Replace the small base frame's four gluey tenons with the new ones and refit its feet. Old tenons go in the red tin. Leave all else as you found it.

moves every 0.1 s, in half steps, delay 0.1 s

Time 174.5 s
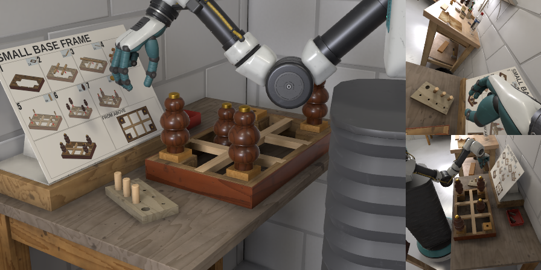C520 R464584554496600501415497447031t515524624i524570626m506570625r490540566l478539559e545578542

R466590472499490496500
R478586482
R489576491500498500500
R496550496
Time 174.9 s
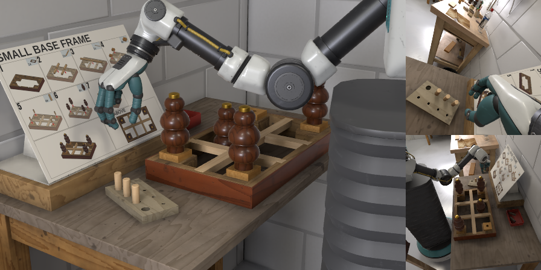C520 R457602549500600500419500442031t515524624i524570626m506570625r490540566l478539559e545578538

R500522497
R501502499
hold
hold
hold
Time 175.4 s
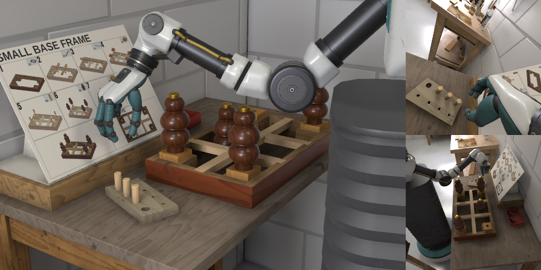C520 R457607549500600500419500441031t515524624i524570626m506570625r490540566l478539559e546579538

hold
hold
R501498499
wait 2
R503496497
hold
B496506500
B489517500
B482527500
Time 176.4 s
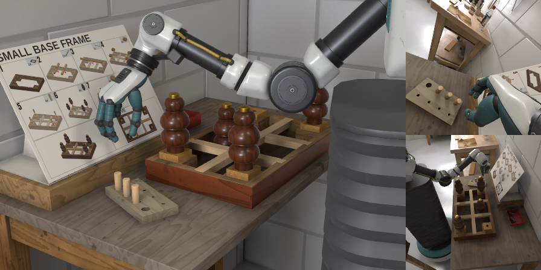C520 R457608549500600500419500441031t515524624i524570626m506570625r490540566l478539559e546580537

B478532500
B478533499
B482529499
B488519500
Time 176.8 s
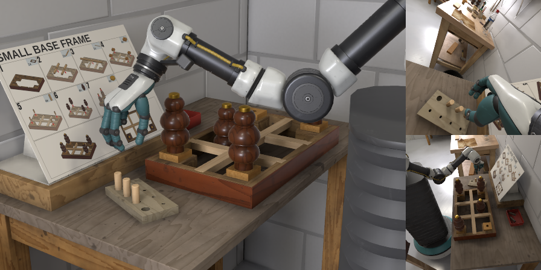C520 R463607532500600500419500441031t515524624i524570626m506570625r490540566l478539559e552580521

B495508500
hold
hold
hold
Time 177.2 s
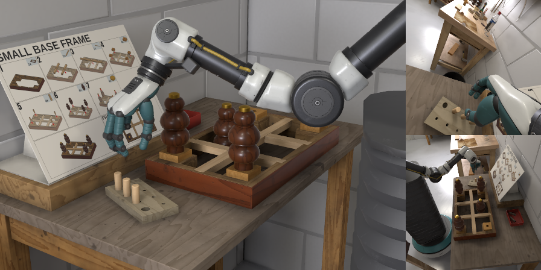C520 R465607527500600500419500442031t515524624i524570626m506570625r490540566l478539559e554580517

hold
hold
hold
hold
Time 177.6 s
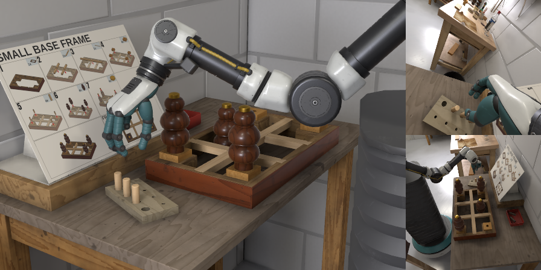C520 R465607528500600500419500442031t515524624i524570626m506570625r490540566l478539559e553580517

hold
hold
hold
R502514496
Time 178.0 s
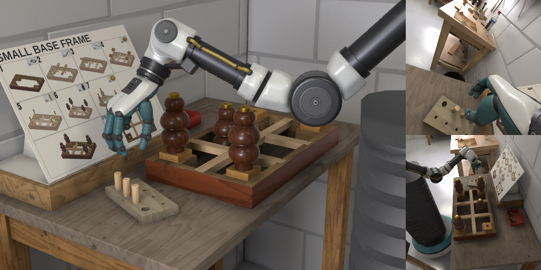C520 R465608528500600500419500442031t515524624i524570626m506570625r490540566l478539559e553580517

R502532496
R503544497
R501546499
R501540499
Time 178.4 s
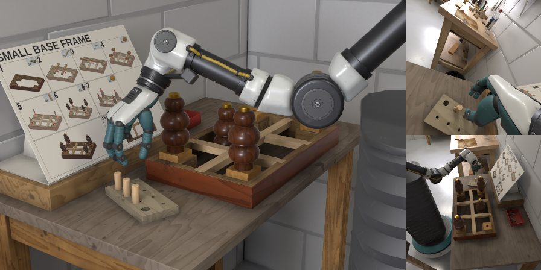C520 R465614528500600500419500442031t515524624i524570626m506570625r490540566l478539559e555581517

R501528499
R501512499
hold
hold
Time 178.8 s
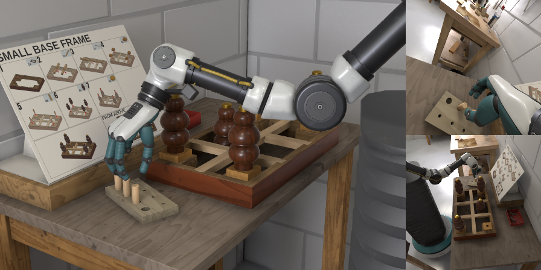C520 R465621528500600500419500442031t515524624i524570626m506570625r490540566l478539559e556582517

hold
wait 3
R504512499
R506526500
R504534502
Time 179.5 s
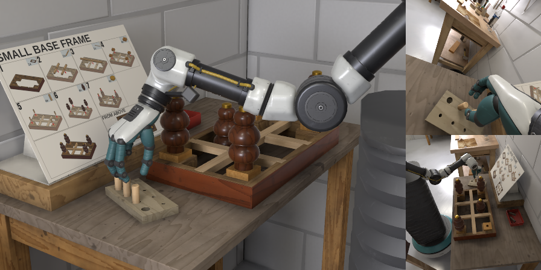C520 R465623528500600500419500442031t515524624i524570626m506570625r490540566l478539559e556582517

R501532501
R501528499
R503518497
hold
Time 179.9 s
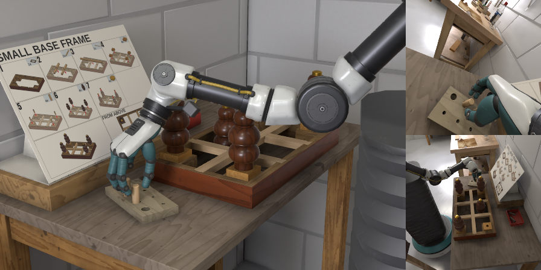C520 R465630529500600500419500442031t515524624i524570626m506570625r490540566l478539559e557583518

R503500497
Rt500505500i500494500m500495500
hold
Ri500494500m500495500
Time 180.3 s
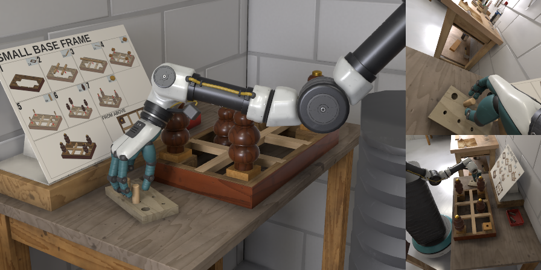C520 R465630529500600500419500442026t515526624i524567626m506568625r490540566l478539559e557583518

R500496497t500504500i500494500m500495500
Rt500504500i500494500m500495500
Ri500494500m500495500
Rt500504500i500494500m500495500
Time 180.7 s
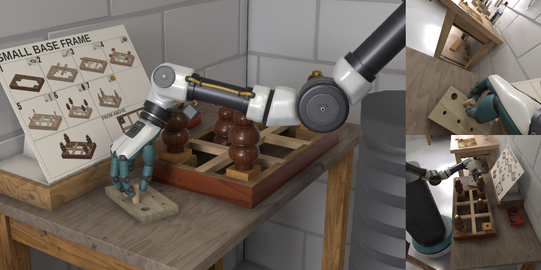C520 R465630528500600500419500442014t515531624i524559626m506561625r490540566l478539559e557583518

Rt500504500i500494500m500495500
Rt500499500i499499499m500495500
Rt500501500i499498499m500499500
Rt501509497i499494498m500498498r500500499
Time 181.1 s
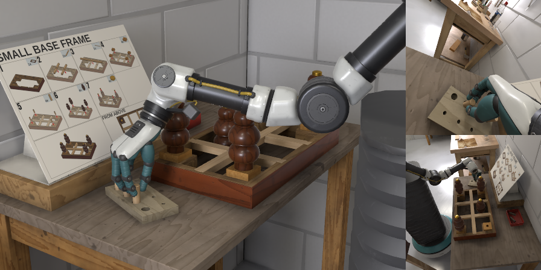C520 R465630528500600500419500442011t515531625i524556626m506556626r490540566l478539559e557583518

Rt502516495i499491497m500496497r500500497l501500497
Ri498492498
R501490499m500495498r500500497l501501497
R501482499i497492497r500500497l501501497
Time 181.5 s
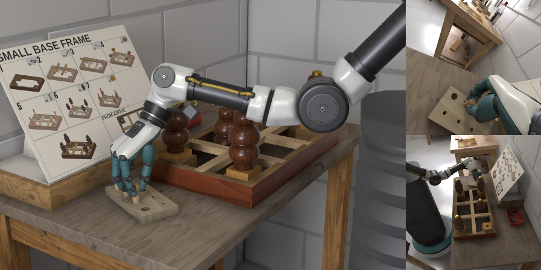C520 R465630528500600500419500442007t514534624i525556626m506556625r490540563l479539557e557583518

R501472499i498491497
R501464499r500500497l500500498
R501462499l500500498
R500464497r500501497l500500498
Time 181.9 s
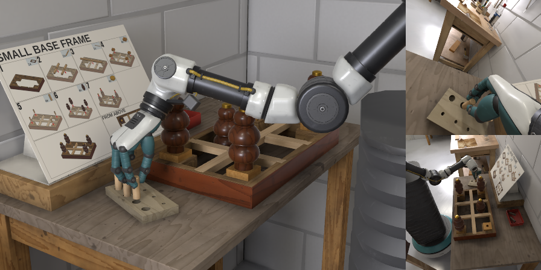C520 R465625529500600500419500442007t514534624i525555626m506556625r490540560l479540554e557583518

R500476497
Rr500501498l500501498
hold
hold
R503474497r499501499l500501500
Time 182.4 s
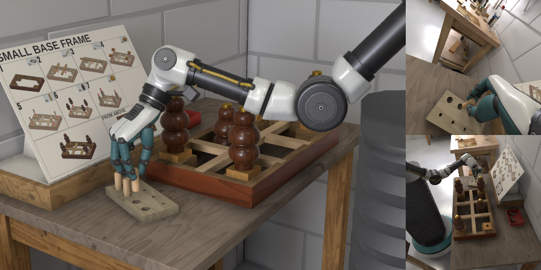C520 R465621529500600500419500442007t514534624i525555626m506557625r490541557l478541551e556582517

R504448499
R507424502501502501500
R514410509500506500500
R525400518500512500500
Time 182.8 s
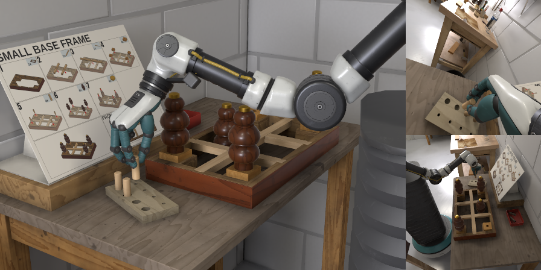C520 R466612529500600500418500442007t514534624i525555626m506557625r490542556l478542551e556582517

R537402528500518500500t504514496i497490496m499494497r500501499
R551414540499526499500t504516495m499493497
R562426552500532497500t504517495i497489496
R568442559501536499500
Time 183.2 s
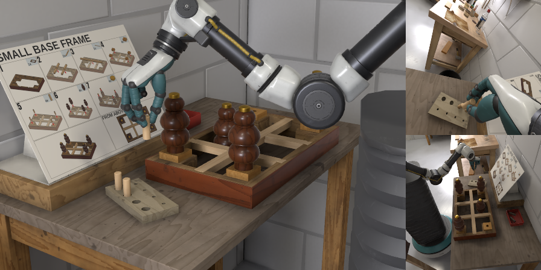C520 R473593535499600500412499453007t514534624i524555626m506556625r490543556l478542551e556582520

R570456564500536500500
R567470566499536499500i497489495
R564478569499538499500
R564488569501538499500
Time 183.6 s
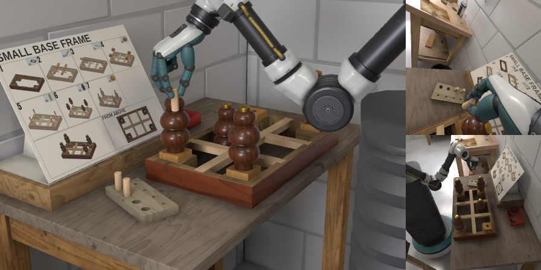C520 R487583549499600500402499478006t515534624i524555626m506556625r490543556l478542551e564586531

R562494570501538499500
R559498570500538500500
R557502573500538500500
R555506574500538500500
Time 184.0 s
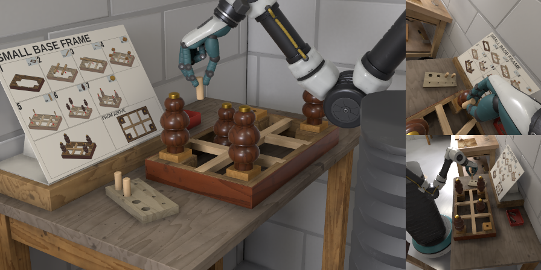C520 R500582565500600500400500506006t515534624i524555626m506556625r490543556l478542551e579588546

R552510574501538499500
R549514577501538499500t500510497i498493498m501495498
R546516577500538500500
R546518580500538500500m500494497
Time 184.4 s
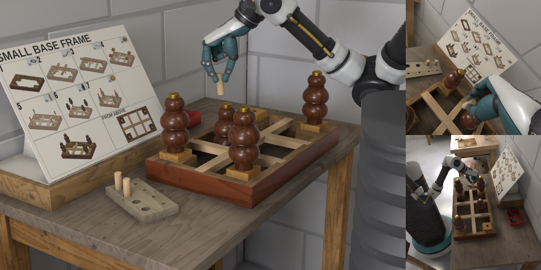C520 R511585581500600500406500534006t517535624i524554626m506557625r490543556l478542551e598584564

R545520581500538500500t499511496
R542524584501538501500
R539526584501538501500
R535528585500538500500
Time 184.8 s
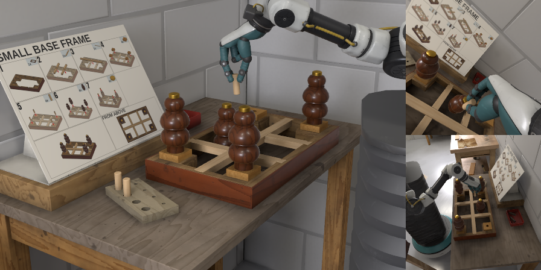C520 R521590600500600500419500559006t516534624i524554626m505557625r490543556l478542551e617569579

R533528586500538500500
R530532589500538500500
R530534589501538499500
R529538590501538499500t500512496
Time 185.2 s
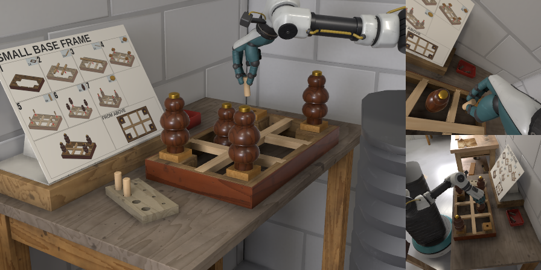C520 R528597619500600499439500579006t516534624i524554626m505557625r490543556l478542551e623560585

R526538590503538500500t500514496i498493497m500493497
R521538582503534500500t500516495i498492497m500492496
R516536570500528500500
R511532550500520500500
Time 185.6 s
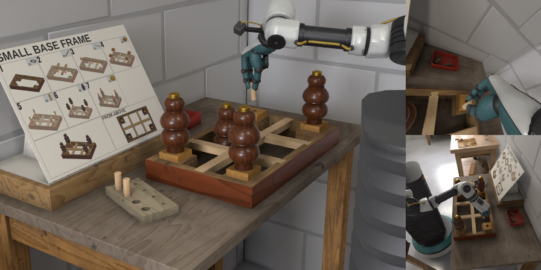C520 R534605638500600500462500593006t515534624i524554626m505557625r490543556l478542551e618566581

R507524531501514499500
R502512511
Rt499510497i498494498m500494497
R500496497
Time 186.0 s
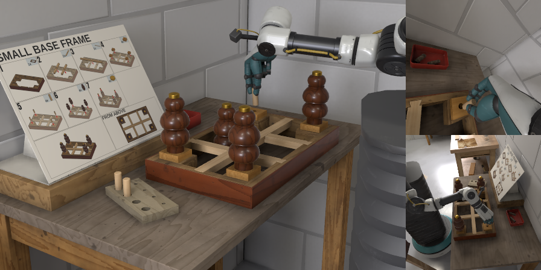C520 R536611646500600499473501596006t515535624i524554626m505557625r490543556l478542551e611570579

hold
hold
hold
hold
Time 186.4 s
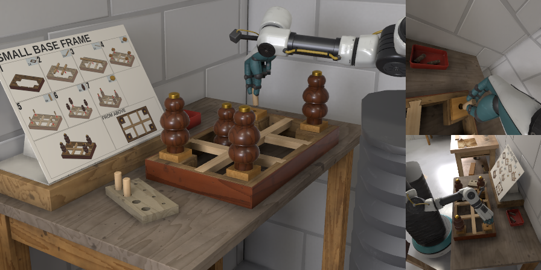C520 R536611646500600500472500596006t514534624i524553626m505557625r490543556l478542551e611570579

hold
hold
R494506497
R490516498
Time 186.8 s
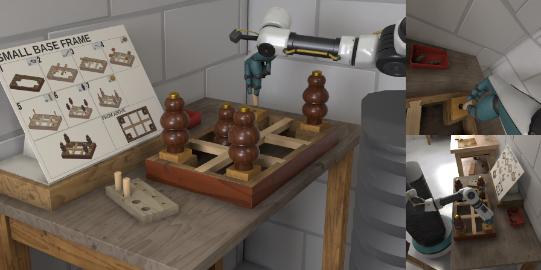C520 R536611646500600500472500596006t514534624i524553626m505557625r490543556l478542551e611570579

R492516497
R497510497
R500506497
R501504499
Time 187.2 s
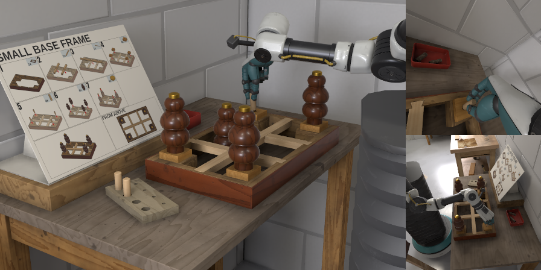C520 R534615646501600500472500596006t514534624i524553626m505557625r490543556l478542551e609573577

R501502499
R500500497
R502502496
R504504496
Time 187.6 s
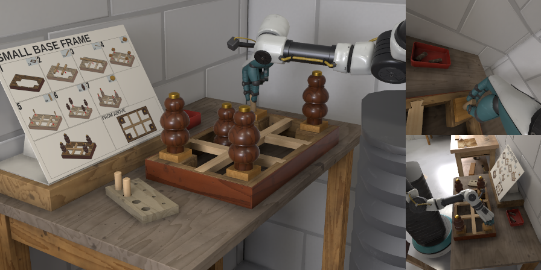C520 R534616646500600500472500596006t514534624i524553626m505557625r490543556l478542551e608573576

R506506495t500513496m500492497
R507508493t500515495i498494497m500492496
R504508496t501516494i498493497m500491496
R501508499
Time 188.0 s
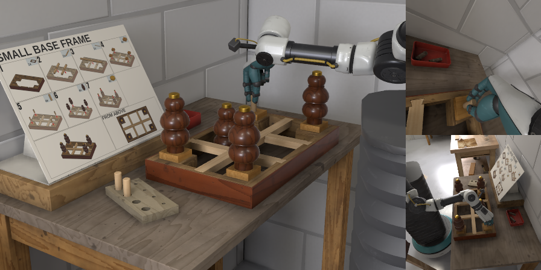C520 R535617646500600500472500596006t514534624i524553625m505557625r490543556l478542551e609573576

R501508499
R504510499
R506510497
R506510497
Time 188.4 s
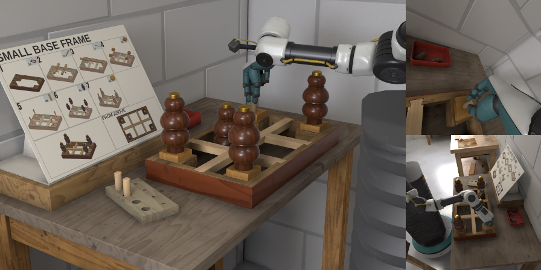C520 R535617646500600500472500596006t514535624i524553625m505557625r490543556l478542551e609574576

R504510496
R502510496
hold
hold
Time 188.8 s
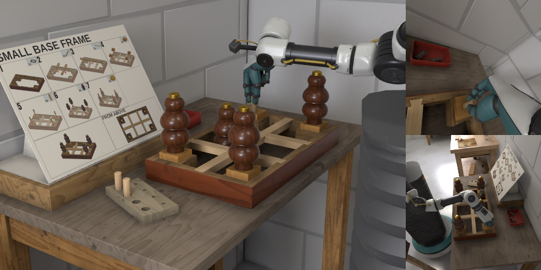C520 R535618646500600500472500596005t514535624i524553625m505558625r490543556l478542551e609574576

hold
R499496499500500500500
hold
hold
R500498497
